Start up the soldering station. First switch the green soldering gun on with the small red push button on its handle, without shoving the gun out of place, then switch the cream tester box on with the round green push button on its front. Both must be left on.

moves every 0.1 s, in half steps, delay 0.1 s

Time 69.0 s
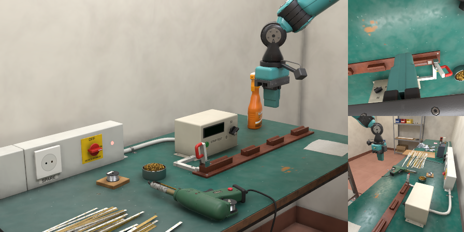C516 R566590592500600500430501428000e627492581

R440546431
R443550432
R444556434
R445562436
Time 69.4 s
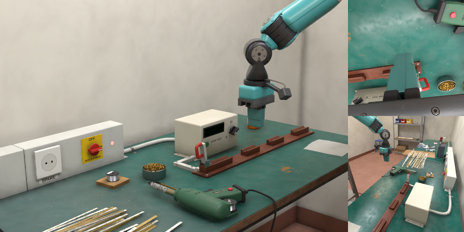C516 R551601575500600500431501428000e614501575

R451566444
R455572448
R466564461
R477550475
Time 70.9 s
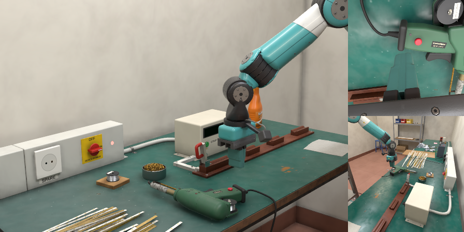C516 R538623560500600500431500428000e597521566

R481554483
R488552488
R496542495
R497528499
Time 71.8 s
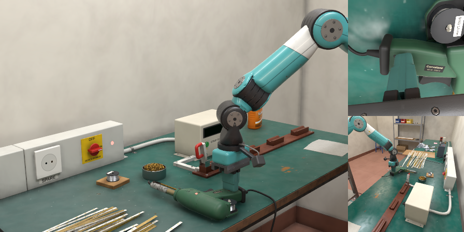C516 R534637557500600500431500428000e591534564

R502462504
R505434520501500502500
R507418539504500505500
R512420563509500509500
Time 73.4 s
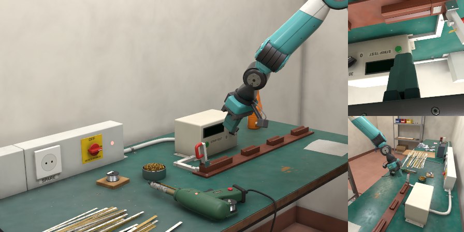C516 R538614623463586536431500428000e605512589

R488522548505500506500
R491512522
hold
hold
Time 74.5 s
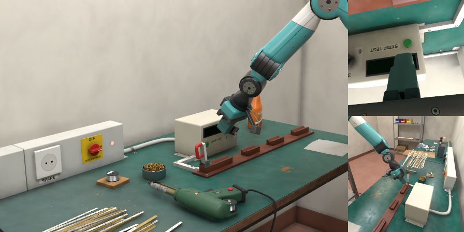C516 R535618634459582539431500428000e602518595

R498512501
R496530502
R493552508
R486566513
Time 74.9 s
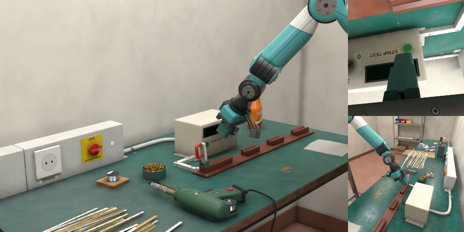C516 R535623635459582539431500428000e601520595

R475566523
R469556528
R473530526501500502500
R476510520
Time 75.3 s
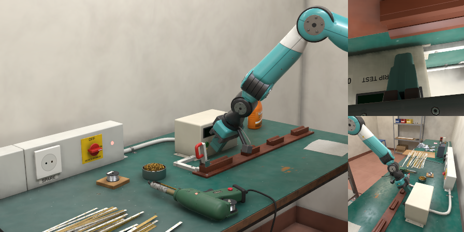C516 R529636640459582539431500428000e595533599

R484500517
R488500512
R495500507
hold
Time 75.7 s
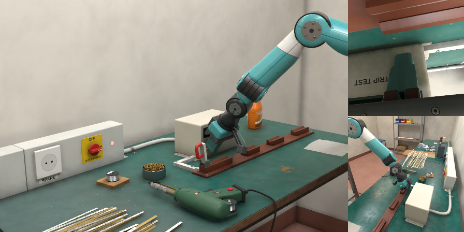C516 R527636642459582539431500428000e594537601

hold
R505498496
R516494483500500500540
R532474469500500500540
R542452462500500500540
R541434460500500500540
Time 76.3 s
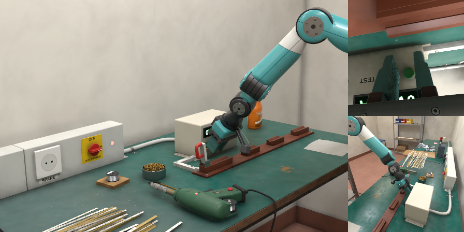C516 R530634639459582539431500428034e596533599

R537426462500500500540
R535422466500500500521
R531428472
R523444478
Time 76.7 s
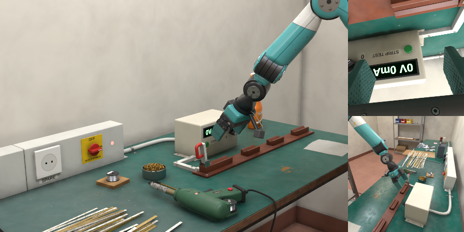C516 R538619631458582539431499428094e603516593

R515464486
R507482492
R503494496
hold
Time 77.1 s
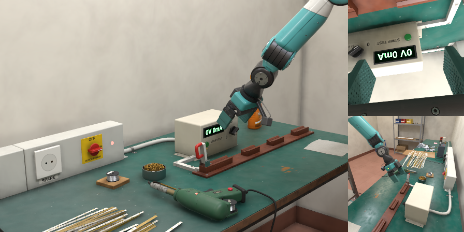C516 R542610628458582539431500428094e609509590

hold
hold
hold
hold
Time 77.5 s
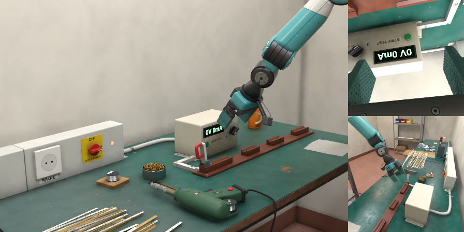C516 R542610628458582539431500428094e609509590

hold
hold
hold
hold
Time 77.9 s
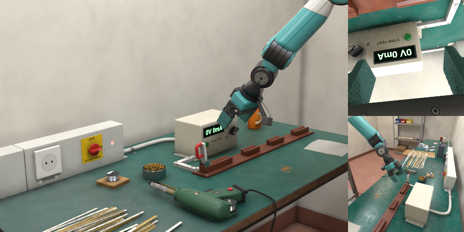C516 R542610628458582539431500428094e609509590

done
